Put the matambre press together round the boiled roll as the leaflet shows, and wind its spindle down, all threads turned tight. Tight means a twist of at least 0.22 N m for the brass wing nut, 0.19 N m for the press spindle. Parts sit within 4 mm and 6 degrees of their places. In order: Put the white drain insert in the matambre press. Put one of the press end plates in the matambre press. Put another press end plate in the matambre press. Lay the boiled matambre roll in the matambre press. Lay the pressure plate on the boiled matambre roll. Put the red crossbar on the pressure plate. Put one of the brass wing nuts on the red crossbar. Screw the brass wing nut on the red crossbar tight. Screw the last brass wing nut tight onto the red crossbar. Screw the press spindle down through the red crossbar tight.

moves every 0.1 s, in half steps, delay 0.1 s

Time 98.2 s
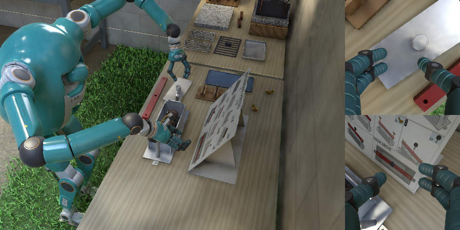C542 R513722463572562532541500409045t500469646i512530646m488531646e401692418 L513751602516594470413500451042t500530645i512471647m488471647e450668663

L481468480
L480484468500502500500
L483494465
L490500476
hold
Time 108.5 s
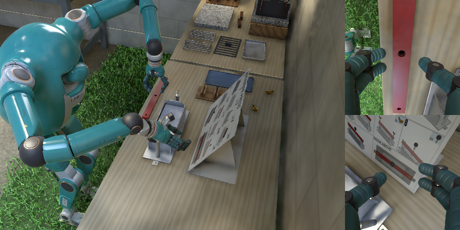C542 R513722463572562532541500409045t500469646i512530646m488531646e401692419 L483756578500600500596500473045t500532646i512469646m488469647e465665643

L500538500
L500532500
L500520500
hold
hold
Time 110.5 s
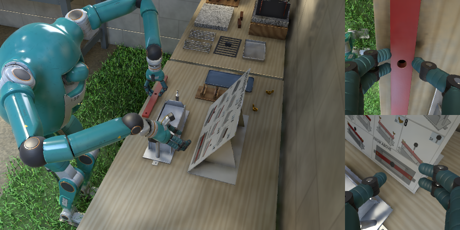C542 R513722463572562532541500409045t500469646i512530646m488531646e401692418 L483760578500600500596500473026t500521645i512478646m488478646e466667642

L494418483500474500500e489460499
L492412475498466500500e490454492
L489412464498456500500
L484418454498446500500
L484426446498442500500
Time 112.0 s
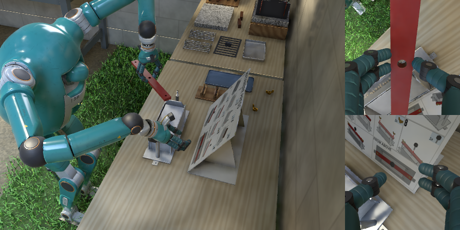C542 R513722463572562532541500409045t500469646i512530646m488531646e401692418 L477723559500600501588499548026t500521645i512478646m488478646e465649631

B504512477
B505517468
B507521459
B508525452
B510528445
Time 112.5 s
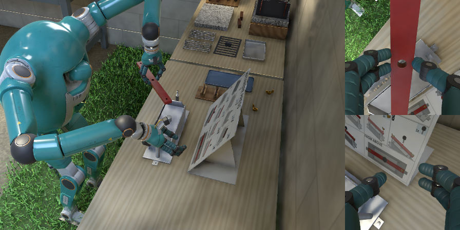C542 R507722454575561524530500405045t500469646i512530646m488531646e389692424 L482723553500600501593499538026t500521645i512478646m488478646e482649625

B511530440
B512532436
B512535432
B512536430
L500498502498500500500 B513536430
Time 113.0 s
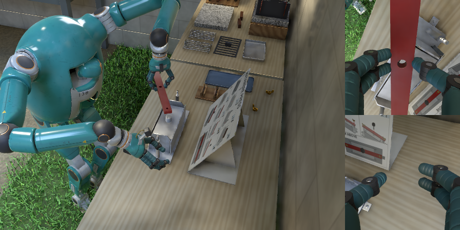C542 R493722439579561507509500400045t500469646i512530646m488531646e373692434 L490723541500600501599499517026t500521645i512478646m488478646e503649613

B513535430
B513534432
B512533434
B511531439
B509528445
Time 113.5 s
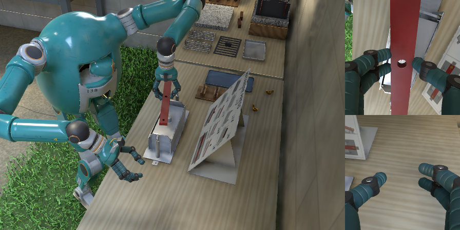C542 R471722425577562484480500402045t500469646i512530646m488531646e352692456 L497723524500600500599500488026t500521645i512478646m488478646e531649587

B508525451
B507521459
B506517466
B504513475
B502508485
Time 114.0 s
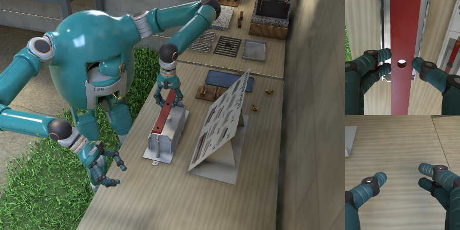C542 R457722420574562473465500406045t500469646i512530646m488531646e346692467 L499723514500600500596500473026t500521645i512478646m488478646e540649574

B501503494
hold
hold
hold
hold
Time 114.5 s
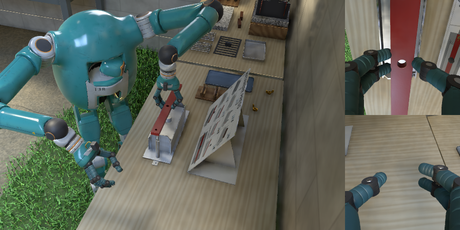C542 R454722419573562471463500407045t500469646i512530646m488531646e345692469 L498723512500600500596500471026t500521645i512478646m488478646e542649571

L503508503
L504518507500498500500
L504522509
L504518507502498500500
hold
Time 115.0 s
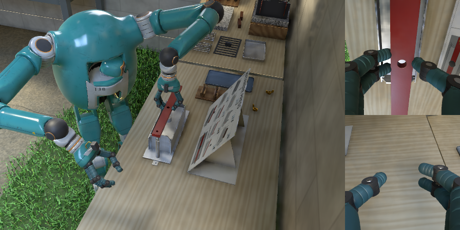C542 R455722419573562471463500407045t500469646i512530646m488531646e345692469 L499727513500600500596500472026t500521645i512478646m488478646e543651571

hold
L500498500
hold
L499500502
L498504509
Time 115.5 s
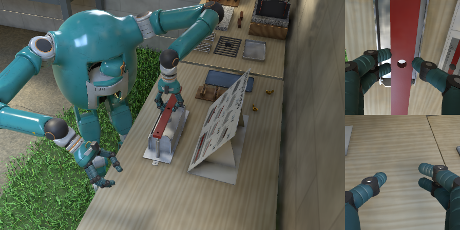C542 R455722419573562471463500407045t500469646i512530646m488531646e345692469 L499728514500600501596500472026t500521645i512478646m488478646e543651571

L497508513502500500500
L499510513504500499500
L498512509
L499512504
L498512500
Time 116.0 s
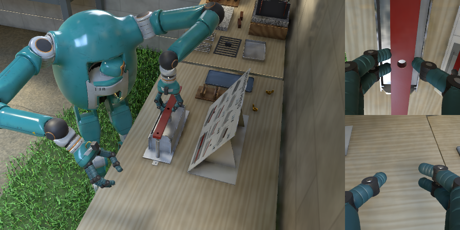C542 R455722419573562471463500407045t500469646i512530646m488531646e345692469 L499731516501600503596500472026t500521645i512478646m488478646e544652571

L500506500
hold
hold
hold
L500510500
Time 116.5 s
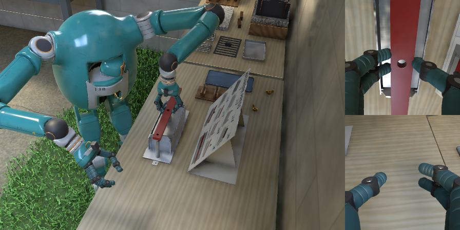C542 R455722419573562471463500407045t500469646i512530646m488531646e345692469 L499733516501600503596500472026t500521645i512478646m488478646e544653571

L500524500i500516494
L500526500
L500518500
L500510500
hold
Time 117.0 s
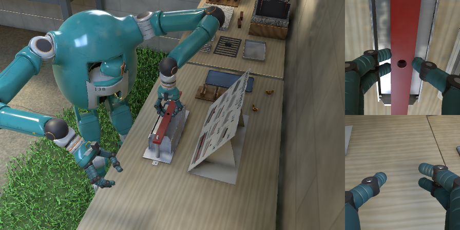C542 R455722419573562471463500407045t500469646i512530646m488531646e345692469 L499738516501600503596500472026t500521645i512478646m488478646e544655569

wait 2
L500502500t500490497i500508498m500508498
Lt500500501i500500501m500501500
L500500500t500501500i500499500m500499500
Lt500502500i500497500m500497500
Lt500503499i500496499m500496499
Lt500505500i500495500m500494500
Lt500505500
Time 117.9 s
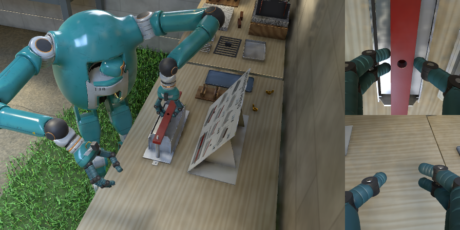C542 R455722419573562471463500407045t500469646i512530646m488531646e345692469 L499738516501600503596500472034t500525645i512474646m488474646e544656569

hold
Lt500502500i500498500m500499500
Lt500502500
hold
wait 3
Le511530501
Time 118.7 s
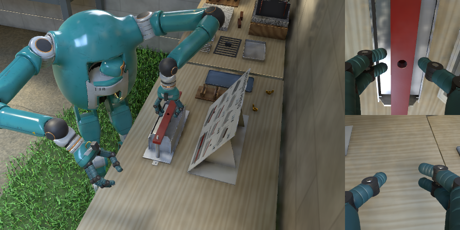C542 R454722419573562471463500407045t500469646i512530646m488531646e345692469 L499738516501600503596500472043t500531645i512470646m488471646e544656569

Le517550502
Le517554504
L500500500e513552501
Le510556500
Le510560500
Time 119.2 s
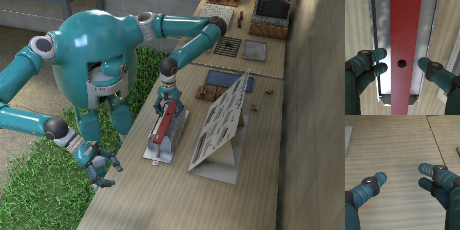C542 R454722419573561471463500407045t500469646i512530646m488531646e345692469 L499738516501600503596500472043t500531645i512470646m488471646e548667570

L500502500e508558500
Le503558497
Le501558496
Le499560494
L500502500502500500500e494564493
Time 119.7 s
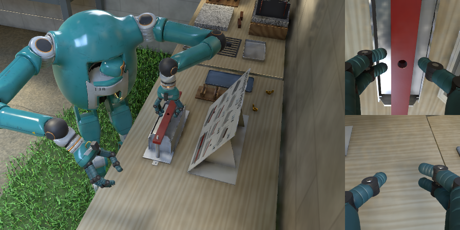C542 R454722419573562471463500407045t500469646i512530646m488531646e345692469 L499739516500600503596500472043t500531645i512470646m488471646e550686569

L500500500e492556494
Le495532497
hold
hold
hold
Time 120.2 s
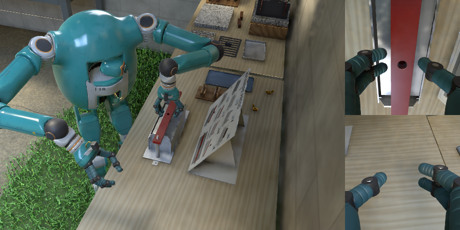C542 R455722419573562471463500407045t500469646i512530646m488531646e345692469 L499738516501600503596500472043t500531645i512470646m488471646e549694569

hold
L500474500499502502500e505468505
L502450501496510507500t500497500i500504500m500504500e510452514
L507452502488530519500t500496500i500505500m500505500e519470545
L512472505482550533500t500496500
L516482506478560543500t500496500i500504500m500505500
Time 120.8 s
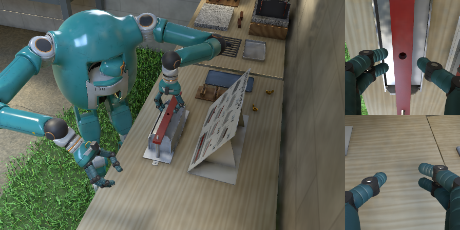C542 R454722419573561471463500407045t500469646i512530646m488531646e345692469 L500730517490599497590508457036t500528645i512474646m488474646e552687577

L518488506476564545500t500496500i500504500
L517490504474566544500t500498500i500502500m500502500
L520492507473566540500t500491498i500507498m500507498
L533492516468572535500t500498500i500501500m500502500
L549490529460576529500t500493498i500506499m500506499
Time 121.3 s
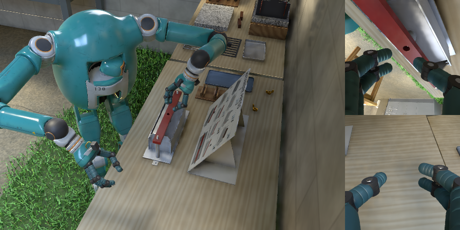C542 R454722419573561471463500407045t500469646i512530646m488531646e345692469 L504726518448585493542519411023t500521644i512480646m488481646e555695593

L569488546452570512500t500503501i500498501m500497501e503514559
L586486563445560495500e504494583
L582486564450542482500
L570490559457526478500t500502501
L565490554461518477500e485438605
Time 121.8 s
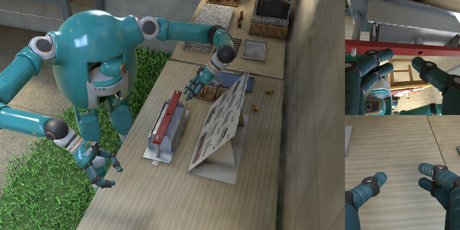C542 R455722420573562471463500407045t500469646i512530646m488531646e345692469 L522723531441580488493480402026t500522645i512479646m488479646e555694610

L557494546466514480500e480446592
L549494539471512483500e480488569
L547496538473512482500e482530558
L551496541470512481500e480556552
L565494554463514476500
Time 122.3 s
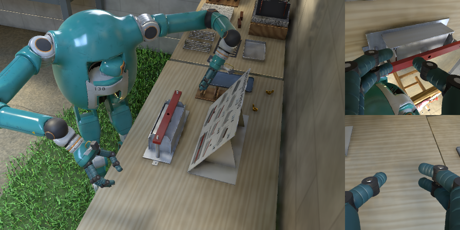C542 R454722419573561471463500407045t500469646i512530646m488531646e345692469 L537721542454583468474453416027t500523646i512479646m488478646e551687632

L581490566454516472500
L592496572451520469500
L598500568455522468500
L601514557468526465500
L604530544484530463500
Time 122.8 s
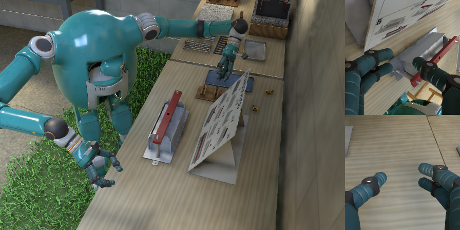C542 R454722420573561471463500407045t500469646i512530646m488531646e345692469 L563719561469573439444434450027t500523646i512479646m488478646e540712647

L599544523505532464500
L592558506524532463500
L584566491538530464500
L576568481547526465500
L573568480549524465500e537460418
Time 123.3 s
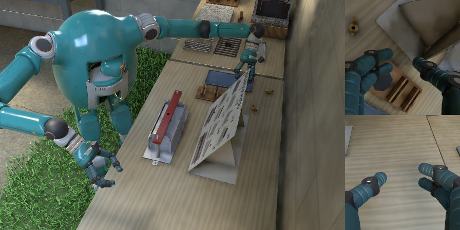C542 R455722419573562471463500407045t500469646i512530646m488531646e345692469 L586733565477587455416459464027t500523646i512479646m488478646e547703638

L569568480549524465500e529484412
L560558483542520471500
L548544486533514475500
L529526491521508484500
hold
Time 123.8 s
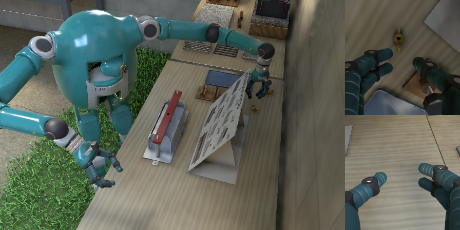C542 R455722419573562471463500407045t500469646i512530646m488531646e345692469 L603750561497600496404496474027t500523646i512479646m488478646e554699618

hold
L500500498500500498500
hold
L500502494500498500500
L498508482500492500500
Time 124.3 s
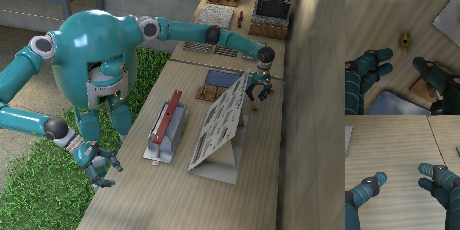C542 R454722419573562471463500407045t500469646i512530646m488531646e345692469 L604752561500600499403500475027t500523646i512479646m488478646e554699615

L495518472500490500500
L497526478501492498500
L499532488
L501534496
L500536500
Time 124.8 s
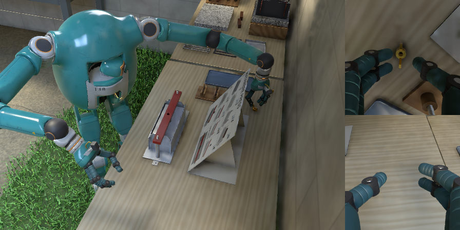C542 R454722419573562471463500407045t500469646i512530646m488531646e345692469 L604757556501600500405501469027t500523646i512479646m488478646e554703612

L500534500
L500528500
L500514500
L500504500
hold
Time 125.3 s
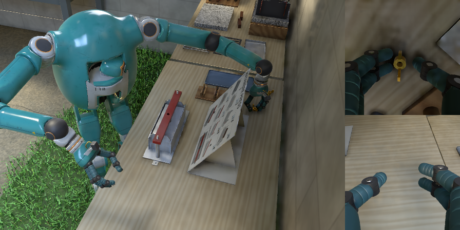C542 R454722419573561471463500407045t500469646i512530646m488531646e345692469 L604764556501600500405501469027t500523645i512479646m488478646e553706611

hold
L500502500t500494500i500505500m500506500
L500500500t500496500i500502500m500502500
L500500500500500500500t500496499i500503499m500503499
Lt500492497i500506498m500506498
Lt500490497i500508498m500508498
Lt500492497m500507498
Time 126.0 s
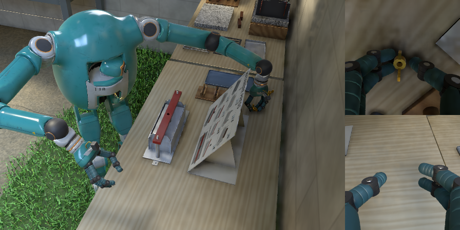C542 R455722419573562471463500407045t500469646i512530646m488531646e345692469 L604764556501600500405501469017t500517644i512483646m488483646e553706611

L500496500t500494498i500505499m500506499
L499476502m500507498
L495452503497498503500t500494498
L486434512489492507500m500508497
L475424525484488512500e497470552
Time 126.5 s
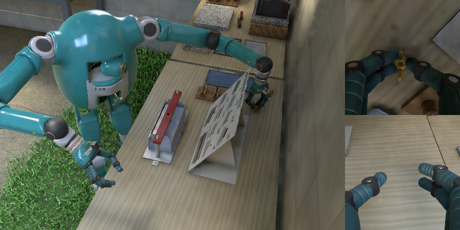C542 R455722419573562471463500407045t500469646i512530646m488531646e345692469 L603759556500600499405500468008t500513643i512488645m488485646e554703612

L466412535477484516500i500503499e492470568
L458404539474480521500
L454396540472480521500m500508498
L453398541472480521500
L452398539472480521500e475486566
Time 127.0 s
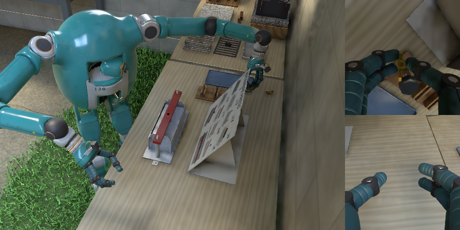C542 R455722419573561471463500407045t500469646i512530646m488531646e345692469 L593734565488597477413479456008t500513643i512489645m488486646e551694631

L447402534470480522500e476496560
L431420511471486518500e472516554
L414446487473492509500e474536544
L409484457479498499500
L414524437487506491500
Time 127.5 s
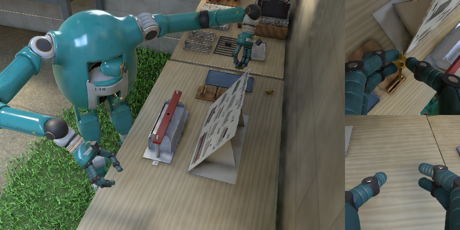C542 R454721419573561471463500407045t500469646i512530646m488531646e345692469 L576711569480585451424455453008t500513643i512489645m488486646e544696646

L419544425492510485500
L423550422494512485500
L422554421494512485500e507524478
L426550418495510487500
L429544413499504494500
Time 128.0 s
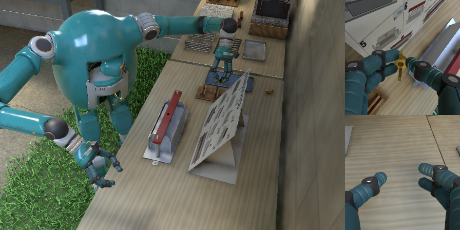C542 R454722419573562471463500407045t500469646i512530646m488531646e345692469 L551723547486583446415463464008t500513643i512489645m488486646e544704644

L431534408503498503500
L446520415507490513500
L459506426511484520500e533464417
L466500430515480525500i500503500m500509497e528482415
L472494429517474533500e522502406
